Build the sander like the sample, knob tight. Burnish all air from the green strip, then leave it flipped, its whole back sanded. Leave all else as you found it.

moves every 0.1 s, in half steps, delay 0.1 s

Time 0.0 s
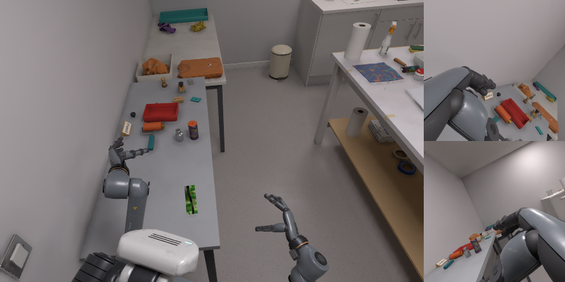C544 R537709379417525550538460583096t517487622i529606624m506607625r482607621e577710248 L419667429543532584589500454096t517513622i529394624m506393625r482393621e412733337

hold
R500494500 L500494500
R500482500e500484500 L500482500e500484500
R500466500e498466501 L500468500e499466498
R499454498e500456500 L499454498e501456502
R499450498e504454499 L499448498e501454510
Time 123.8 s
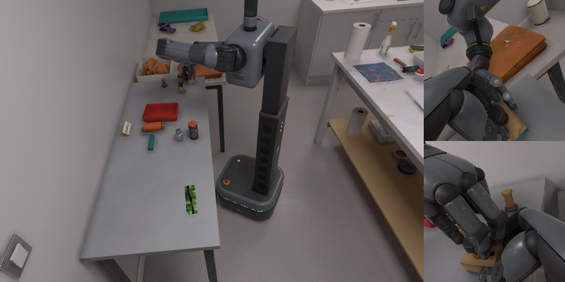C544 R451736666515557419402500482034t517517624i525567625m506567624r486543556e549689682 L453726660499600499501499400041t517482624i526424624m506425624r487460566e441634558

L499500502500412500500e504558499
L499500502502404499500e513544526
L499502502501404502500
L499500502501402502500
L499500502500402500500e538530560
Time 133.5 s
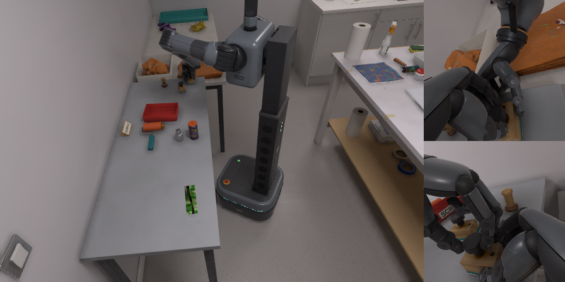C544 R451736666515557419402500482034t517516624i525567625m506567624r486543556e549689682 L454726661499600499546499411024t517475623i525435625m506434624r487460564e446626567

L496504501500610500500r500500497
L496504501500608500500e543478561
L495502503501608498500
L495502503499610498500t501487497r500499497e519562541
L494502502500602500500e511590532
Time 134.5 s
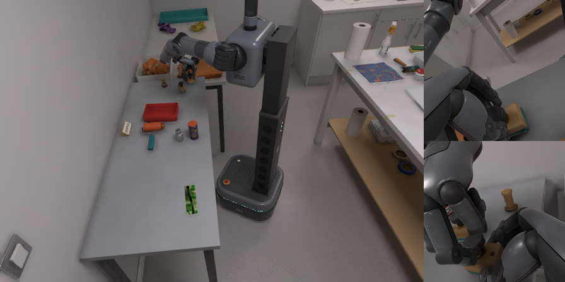C544 R451736666514557419402500482034t516517624i525567625m506567624r486543556e549689682 L453726660499600500405499469024t517475623i525434625m506433624r487458557e457639583

L498500501500500500500
hold
hold
hold
hold
L499504502500494500500t501493499i500505499m500504499
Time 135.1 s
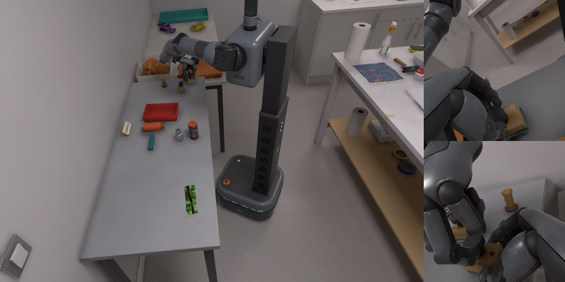C544 R451736666515557419402500482034t516517624i525567625m506567624r486543556e549689682 L453726660500600500404500470024t516475623i525435625m506433624r486457556e457639584

L497504505500490500500t500499500i500501500m500501500
L497504505501488502500t500501500i500499500m500499500e491498490
L497504505501484502500t500502500i500498500m500499500
L497504505500470500500i500498500m500498500e475490476
L500502506500452500500t500503500i500497500m500498500e462482458
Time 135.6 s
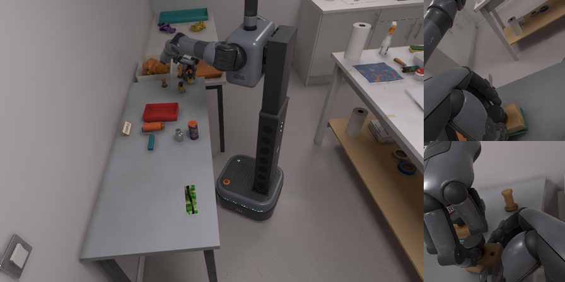C544 R451736666515557419402500482034t516517624i525567625m506567624r486543556e548689682 L453726660499600500408499461029t516477623i525432625m506431625r486457556e455638582

L500500506502430499500t501506500i501491500m500493500r500501503
L500496506502412499500t501505500m500493500r500501505
L502496506502404499500i501495500m500496500r500501505
L502498506500402500500r500501505
L501500504500402500500r500501505
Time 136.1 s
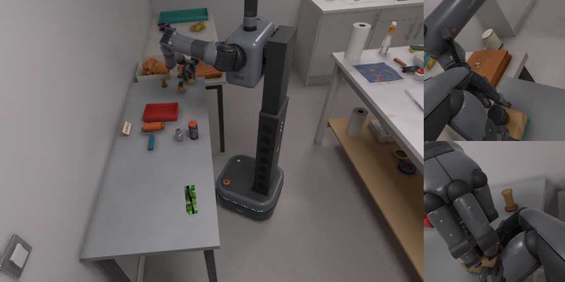C544 R451736666515557419402500482034t516517624i525567625m506567624r486543556e549689682 L453726661499600499458499409042t517482623i526424625m506424625r487458561e447628570

L499500504500402500500r500501504
L499500504500402500500r500501503
L499500504500402500500
L499502504501404502500e549474551
L497502503499404502500e523510533
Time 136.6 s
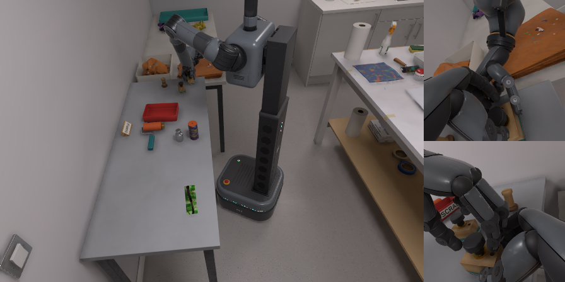C544 R451736666515557419402500482034t516517624i525567625m506567624r486543556e549689682 L453726661501600500545500411042t517482623i526424625m506424625r487460566e454614575

L498504501498402501500e496550516
L498504499498402501500e491572515
L498502501498402501500
L501504502498402499500
Rt502531492 L503504503498402501500
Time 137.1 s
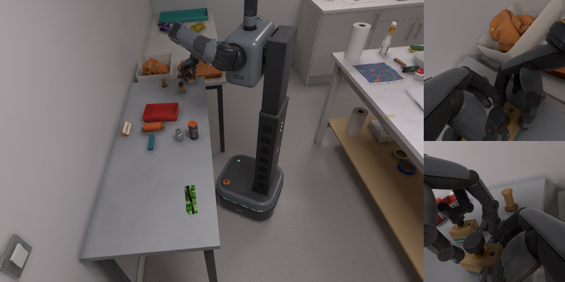C544 R451736666515557419402500482034t516517624i525567625m506567624r486543556e548689682 L452725661501600500598499480042t517482623i526424625m506424625r487460566e456625582

L502504501498410501500e547550546
L502502501498442499500
hold
L500502500
hold
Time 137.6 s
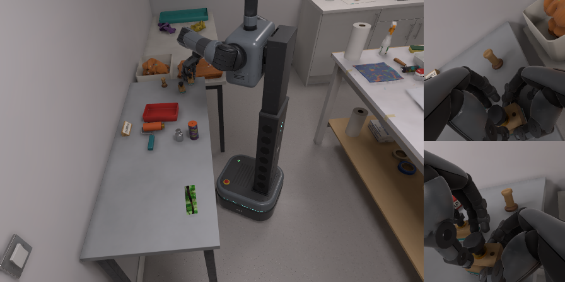C544 R451736666515557419402500482034t517517624i525567625m506567624r486543556e548689682 L453726661501600499594499533042t517482623i526424625m506424625r487460566e464634590

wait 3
L499500502
hold
L501502502
hold
hold
L498500501501502502500t500495500i499506500m500505500
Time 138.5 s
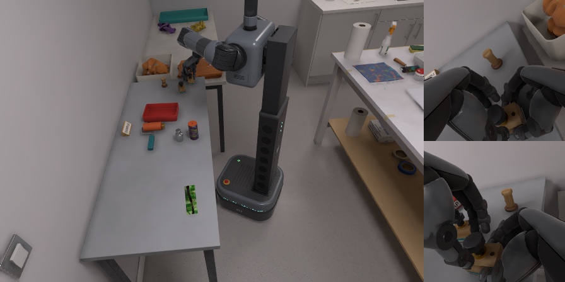C544 R451736666515557419402500482034t517517624i525567625m506567624r486543556e548689682 L453726661501600499595499532042t517482623i526424625m506424625r487460566e465634590

L498500501500504500500
L498500501500506500500i499506499m500505500
L500500500500506500500t500496500i499507499m500505500
L500500500500508500500m500505500
L500500500500514500500t500497500m500502500
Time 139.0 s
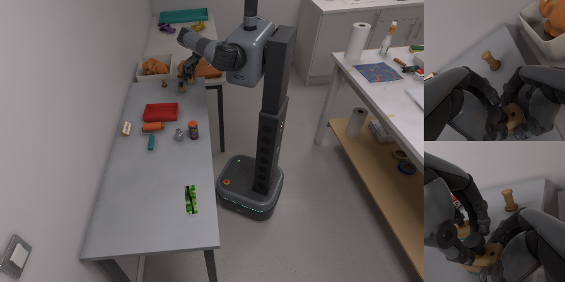C544 R451736666515557419402500482034t517517624i525567625m506567624r486543556e548689682 L453726661501600499596500529030t517477623i525431624m506430625r487460566e464634590

L501502502500528500500t500496500i500498500m500499500
L501502502500544500500t500498500i500501500m500502499e483472484
L501500502502572499500t501494498i500504499m500505498r500500498
L498500501500596500500t501490497i499507498m500509497r500500497
L500500500500608500500t500489497e454458444
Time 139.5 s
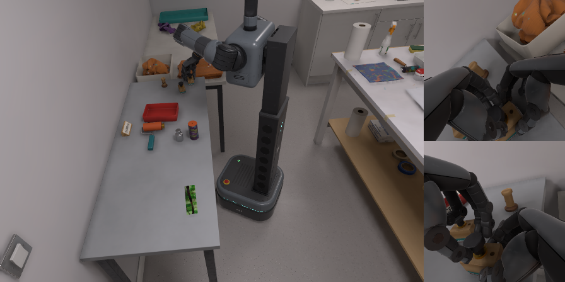C544 R451736666515557419402500482034t517517624i525567625m506567624r486543556e549689682 L453726662500600499600500493026t517475624i525433624m506431625r487460566e459628585

L500500500502610499500t500488497r500500497
L500500500502610499500r500500497e460478442
L498500499500612500500
L498500499500612500500r500500497
L496500501501610498500
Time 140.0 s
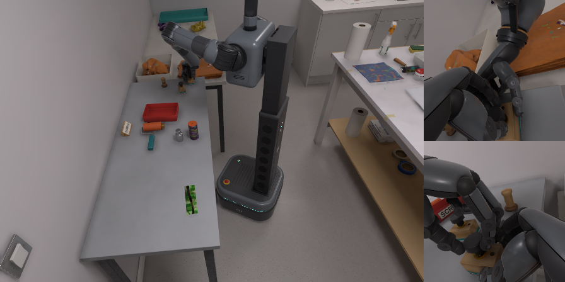C544 R451736666514557419402500482034t517517624i525567625m506567624r486543556e549689682 L454726661499600499537499407024t518474623i525435624m506433624r487460561e448621569

L496500501501612498500
L496500501502610499500t499488497r500499498
L494502502500610500500e518534539
L495500503500610500500e516564539
L494502502500604500500r500499499e518586537
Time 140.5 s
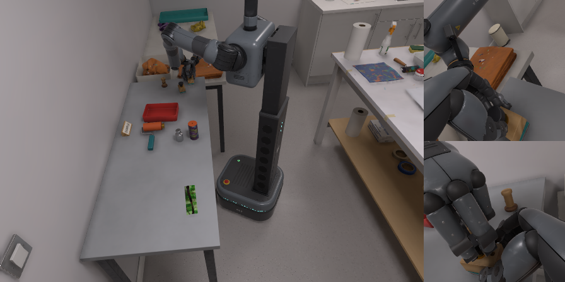C544 R451736666514557419402500482034t517517624i525567625m506567624r486543556e549689682 L454726660499600500440499420024t518474623i525435624m506433624r487459558e451627575

L494504500500596500500
L496504501500568500500
L499502504500530500500
hold
hold
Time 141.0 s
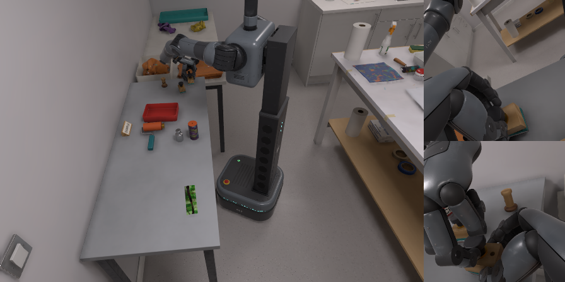C544 R451736666514557419402500482034t517517624i525567625m506567624r486543556e548689682 L453726660499600501405499468024t518474623i525435624m506432624r487458557e456640582

L498500501500500500500
hold
hold
hold
L499502504500498500500t499491498i500503500m500506498r500499499
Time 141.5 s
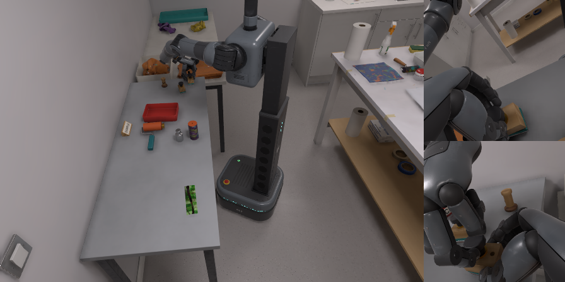C544 R451736666514557419402500482034t517517624i525567625m506567624r486543556e548689682 L453726660499600500405499469024t517474623i525435624m506432624r487458557e456640582

L500502506500494500500t500497500i500501500m500502500r500499500
L499502504500490500500t500501500i500499500m500499500r500501500
L499502504500486500500t500501500r500501501
L499502504500472500500t500501500i500498500m500498500
L499500504500454500500t500502500i500498500m500498500
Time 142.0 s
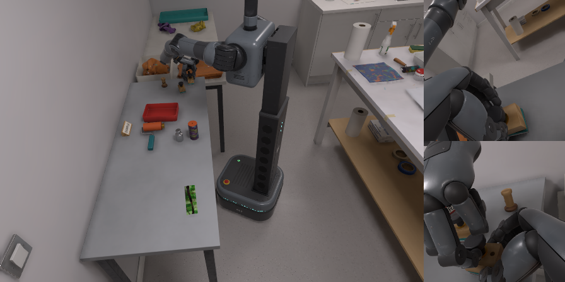C544 R451736666515557419402500482034t517516624i525567625m506567624r486543556e548689682 L453726660499600500408499460028t517476623i525434624m506431624r487458557e455639581

L499500502500432500500t500505500i501494500m500494500r500500501
L501500502500414500500t500506500i501492500r500501504
L502498501502404499500t500504500r500502506
L502498501502404499500i500496501r500501506
L501498502500404500500r500500505
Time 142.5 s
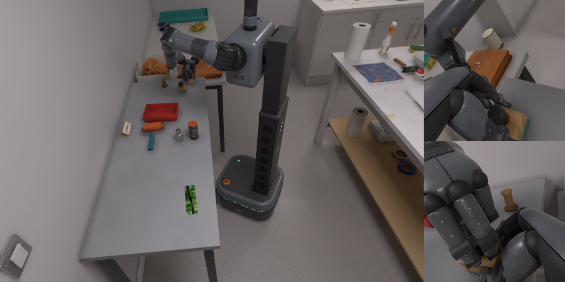C544 R451736666515557419402500482034t517517624i525567625m506567624r486543556e548689682 L453726661499600500458499409040t517482623i526425624m506425624r487460562e448626571

L499500504500404500500
L499500504500404500500r500500502
L501500502500404500500
L501500502499404502500e551468553
L499502502499404502500e539496548
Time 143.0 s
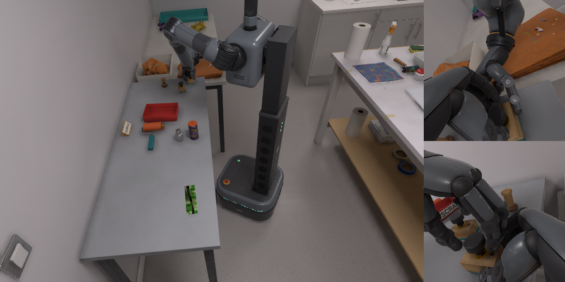C544 R451736666515557419402500482034t517517624i525567625m506567624r486543556e548689682 L453726661501600500545499411041t517482623i526424625m506425624r487460566e452616573

L499502502501404502500e506542523
L498502501498402501500e494572516
L496502499498402501500
L498502501498404501500
L501502504498404501500
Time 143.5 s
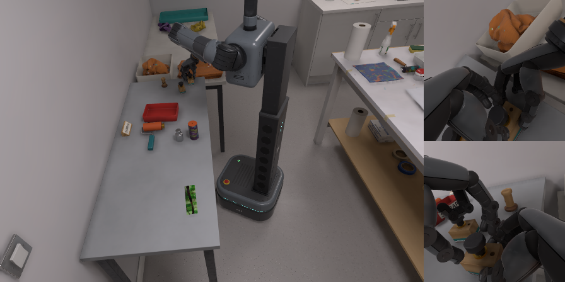C544 R451736666515557419402500482034t517516624i525567625m506567624r486543556e549689682 L453726661500600500598500480041t517482623i526424625m506425624r487460566e456625582

L503502503498410501500e549544545
L502504501500444500500
L500502500500480500500
hold
L500500500500500500500
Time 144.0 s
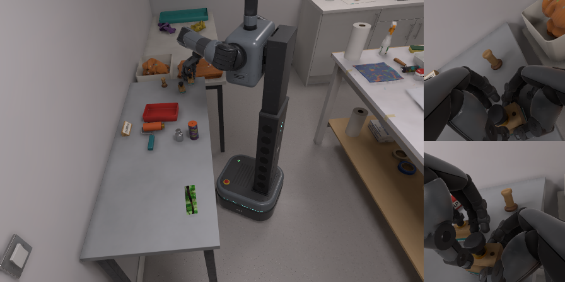C544 R451736666515557419402500482034t517517624i525567625m506567624r486543556e548688681 L453726661501600500595500532041t517482623i526424625m506425624r487460566e464634590

hold
hold
L499500502500502500500t500498500i500503500m500503500
L499500502500504500500t500495500i499506500m500505500
L498500501500506500500
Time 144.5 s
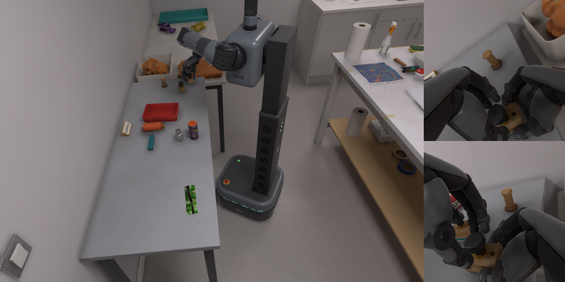C544 R451736666515557419402500482034t517517624i525567625m506567624r486543556e548688682 L453726661500600500595500531039t517481623i526426625m506426624r487460566e464634590

L498500501500508500500t500496500i499506500m500505500
L498500501500510500500t500497500i499506500m500505500
L498502501500514500500t500497500i499506500m500505500
L500502500499526498500t500497500i500502499m500501500
L502502501500544500500t500501500i500503499m500501500
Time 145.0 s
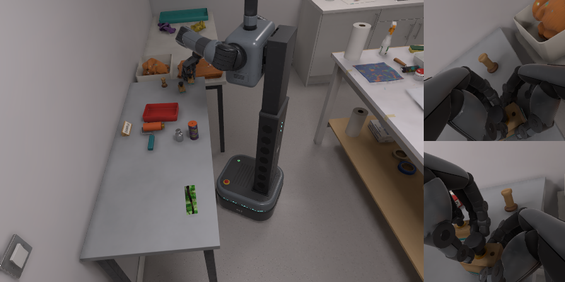C544 R451736666515557419402500482034t517516624i525567625m506567624r486543556e548688682 L453726661500600500598500520027t517476623i525433625m506433625r487460566e463633589

L501502502500572500500t500495499i500505499m500503499r500500499e469462467
L501500502500596500500t500491498i499508498m500506498r500500497
L502500499502608499500t501487497i499508498m500506497e454460444
L502500499501610498500m500506498r500500497
L502500499499610498500m500506498r500500497e460480442
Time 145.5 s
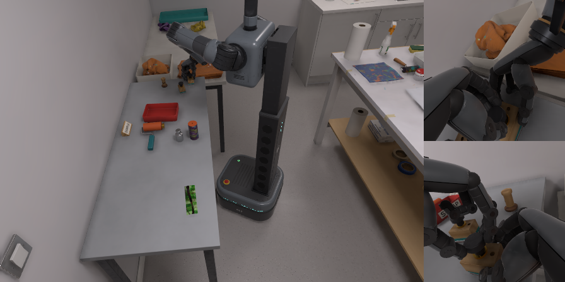C544 R451736666515557419402500482034t517516624i525567625m506567624r486543556e548689682 L453726661500600499583500445025t517475623i525435625m506433624r487460564e454624579

L500500500500610500500
L500500500502608499500r500500497e478494464
L500502500501608498500
Rt503531492 L498502501499610498500i499507498r500499497
L498502501499610498500
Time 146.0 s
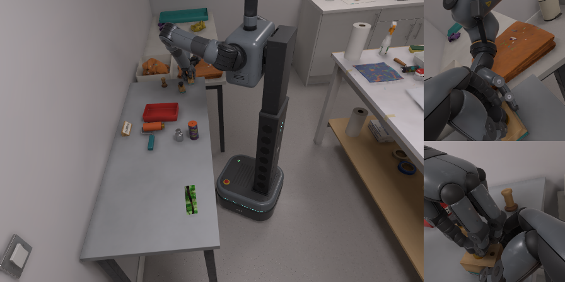C544 R451736666515557419402500482034t517517624i525567625m506567624r486543556e549689682 L453726661499600499496499400025t517475623i525435625m506434624r487460560e448620569

L498502501501608498500
L498502501501608498500r500499498e516564537
L498502501500602500500e518586539
L496504499498594501500
L496504501498568501500
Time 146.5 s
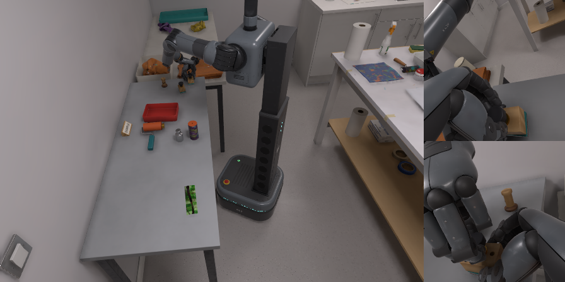C544 R451736666515557419402500482034t517516624i525567625m506567624r486543556e549689682 L453726661499600501414499449024t517475623i525435624m506434624r487458557e452631578

L499504502500532500500
hold
hold
Lr500499500
L499504502500494500500t500494499i500503499m500503499
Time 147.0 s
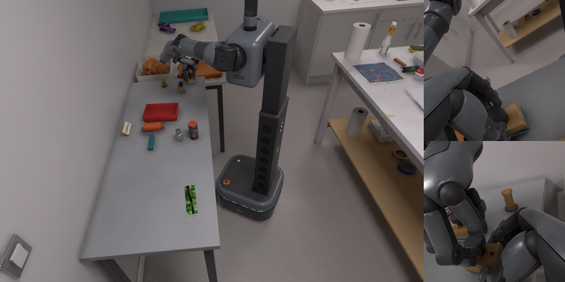C544 R451736666514557419402500482034t517517624i525567625m506567624r486543556e549689682 L453726660499600501405499470024t517475623i525435624m506434624r486458556e457640583

L499502502500492500500t500501500i500499500m500499500r500501500
L499502502499490498500r500501500e492506492
L499504504499486498500t501502500i500498500m500499500
L499504502500470500500t501502500i500498500m500498500e474490474
L501500502501452502500t500503500i500497500m500497500e459478453
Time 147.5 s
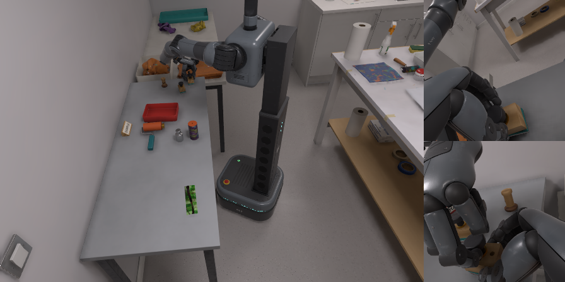C544 R451736666514557419402500482034t517516624i525567625m506567624r486543556e548689682 L453727660500600500408500461029t517477623i525433625m506432624r487458556e455640581

L499496504500430500500t500506500i501492500m500492500r500501504
L499496504502414499500t500504500m500494500r500501505
L501498504502404499500r500500507
L503498503500402500500r500501506
L501500504500404500500r500501505
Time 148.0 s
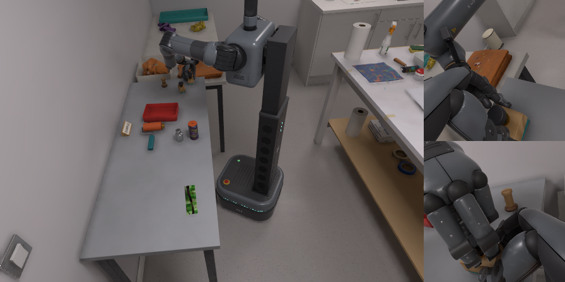C544 R451736666515557419402500482034t517516624i525567625m506567624r486543556e549689682 L453726661499600500458499409041t517482623i526425625m506424625r487459562e446630568

L501500504500404500500
L501502504500404500500
L499502502500402500500r500500501e566442561
L494502502500402500500e555468552
L494502500499402502500e527506532
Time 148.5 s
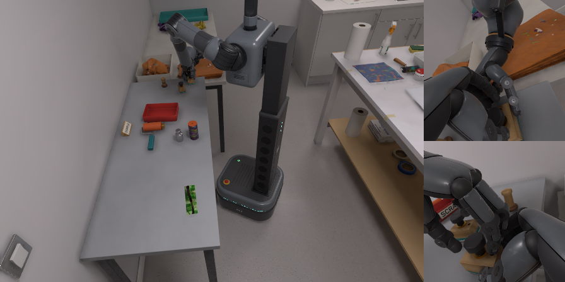C544 R451736666514557419402500482034t517517624i525567625m506567624r486543556e548689682 L454726662501600500545500411041t517482623i526424625m506424625r487460566e455613577

L496502499499402502500e495548514
L499504496496402501500e478582504
Rt501531492i499484495 L496504499496402499500e497584519
L498504499498402499500
L501504502498404501500
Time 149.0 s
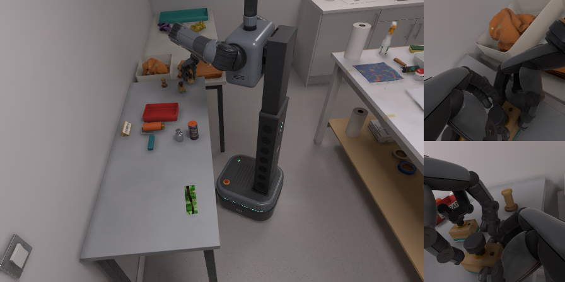C544 R451736666515557419402500482034t517516624i525567625m506567624r486543556e549689682 L453726661501600500598499481041t517482623i526424625m506424625r487460567e456625582

L502504501498410501500
L502504501498442501500
hold
hold
hold
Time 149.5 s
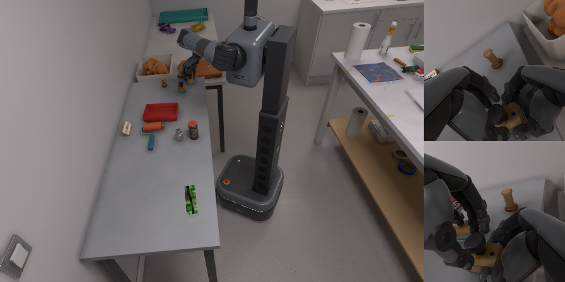C544 R451736666515557419402500482034t517517624i525567625m506567624r486543556e549689682 L453726661500600500594500533041t517482623i526424625m506424625r487460567e464636590

hold
hold
L500500500500502500500t500496500i500505500m500505500
L498500501500504500500
L498500501500506500500t500496500m500505500
L498500501500506500500t500497500i500505500m500505500
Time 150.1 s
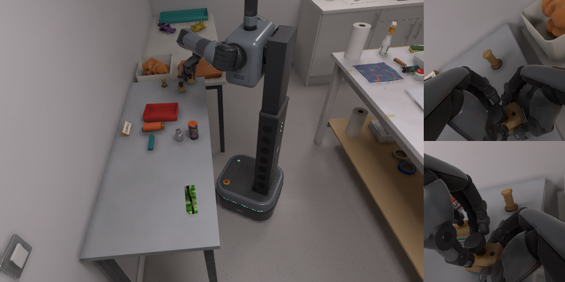C544 R451736666514557419402500482034t517517624i525567625m506567624r486543556e549689682 L453726661500600500595500531034t517479623i526429625m506429625r487460567e464635590

L500500500500510500500t500497500m500505500
L500502500499514498500t500497500i500505500m500505500e495488495
L500502500499526498500t500497500i500499500m500500499
L501500502500544500500t500500501i500499500m500499500
L501500502502568499500t500493499i500505499m500504499r500500499e470464471
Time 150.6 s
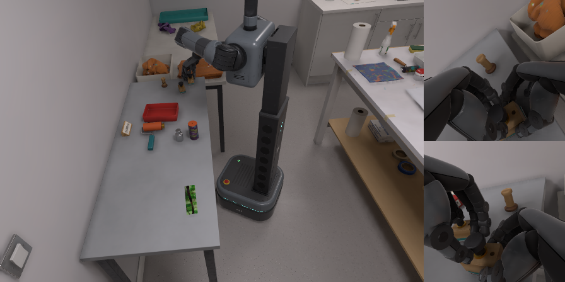C544 R451736666515557419402500482034t517517624i525567625m506567624r486543556e549689682 L453726661501600499599500514028t517476623i526431625m506432624r487460567e462633588

L501500502502588499500t501485496i499510498m500510497r500500497
L500500500500596500500t502478493i499513496m500513495
L500500500500598500500i499511497r500500497e462470450
L500500500502598499500t501478494i499512497m500513496r500500497
L500500500501598498500r500500497e469482452
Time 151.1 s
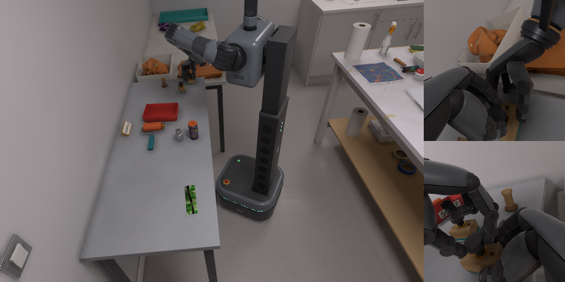C544 R451736666515557419402500482034t517516624i525567625m506567624r486543556e549689682 L453726661499600499577500436024t517474623i525434624m506433624r487460563e453624577

L500500500499598498500r500500497
L500502500500600500500t502478493i499511497m500513495r500500497
L500502500501598498500
L500502500501598498500r500499498
L500502500499598498500
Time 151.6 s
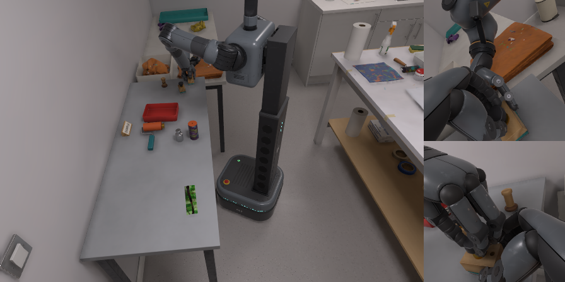C544 R451736666515557419402500482034t517516624i525567625m506567624r486543556e549689682 L453726661499600499495499400024t517474623i525435625m506434625r487460559e447621568

L500502500499598498500e521524540
L501502502499598498500r500499499e518550537
L500502500500594500500e512574532
L499502498499574498500e507576521
L500502500499552498500i499510497r500499499e510568516
